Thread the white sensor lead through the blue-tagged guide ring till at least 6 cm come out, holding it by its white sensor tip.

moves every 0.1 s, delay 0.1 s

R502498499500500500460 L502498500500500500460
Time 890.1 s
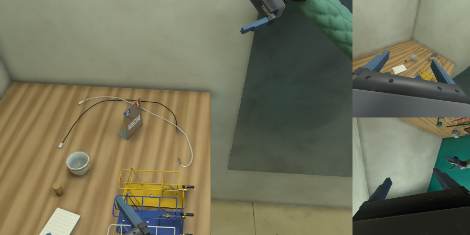C547 R533613453411513456546536419110e682669434 L461629318446525581584504555110e596683261

R500502497502499499460 L502500505499502500460
R497509493505498498460 L501502513499505499460
R493518487508496496460 L501505524498509498460
R490525482511494494460 L501508534496512497460
R489529480513493493460 L501510539495514496460
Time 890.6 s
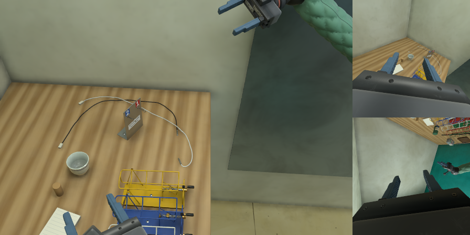C547 R531619449414521453551541425051e682668435 L461631326455528585589503546053e592683260

R489530479514493493477 L502512541494516496473
R489532478515492492500 L503513543494517496500
R489531480514492492500 L503512541494516496500
R490531481514492492500 L503513541494516496500
R490531481514492492500 L503514540494516496500
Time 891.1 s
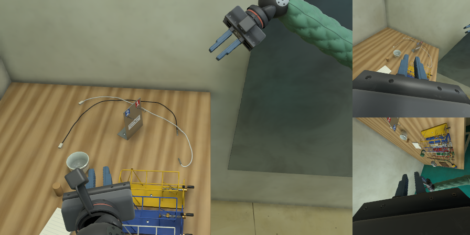C547 R523637437426546450567550445018e678664441 L461639349484540590598499518016e572680257

R490530482513491492500 L503514539494516496500e457492509
R491530483513491491500 L503514538494516497500e457492513
R492530483513491491500 L503515538493516497500e456490514
R492529484512490491500 L503515538493516496500
R492528485511490491500 L503516537493515497500
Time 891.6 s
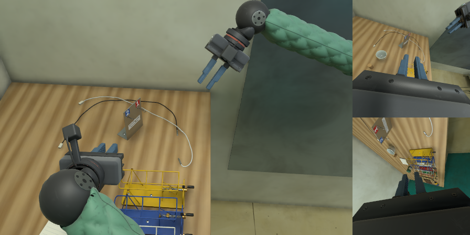C547 R517655428444568453583548471018e669658446 L462648372515551585599492487016e550675261

R492529486512490491500 L503516537493515497500
R493528487511489490500 L503517537492516497500
R495527489510489490500 L503517536492516497500
R495526490510489490500 L503517535493515497500
R495527490510489490500 L503518535493515498500
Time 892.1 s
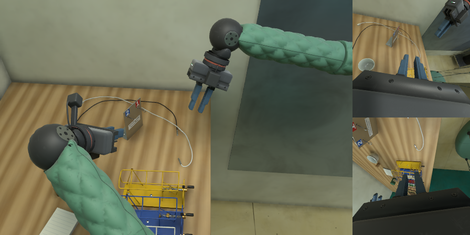C547 R512672421468586460594534498018e655651449 L463659393542560568590482460016e529668272

R495526491509489490500 L502518534492515498500
R495528490509488489500 L503518535492515498500e461478537
R494530490509489489500 L503518533493514498500e461474533
R494534490509489490500 L502517531493514498500e460471533
R494536490508490491500 L501514525494511499500e468476532
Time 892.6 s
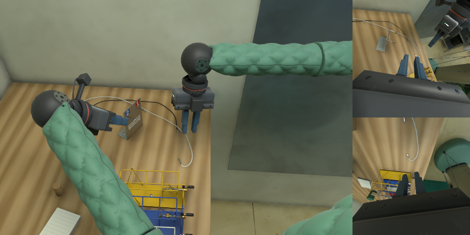C547 R508689416494596471596513523018e639643447 L463670412562565544574471439016e510658289

R494535490506492493500 L501509517496508499500e478481526
R494532491505495495500 L502503509498504500500e487488517
R496531492503497497500 Le494494510
R497526493
R498520495 L502498499
